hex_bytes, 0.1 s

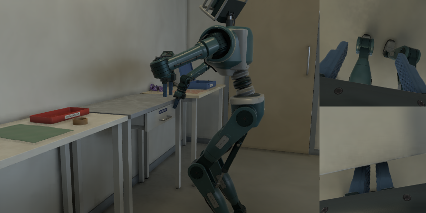R 107 321 2082, -34 93 14, 39 0 92, 10. L 45 182 1654, 0 100 1, 39 -1 92, 75. Base. Camera 1048, 0 15 99, 100 0 0

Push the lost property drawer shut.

800800800800800800E7A80080080080080080051D800800800
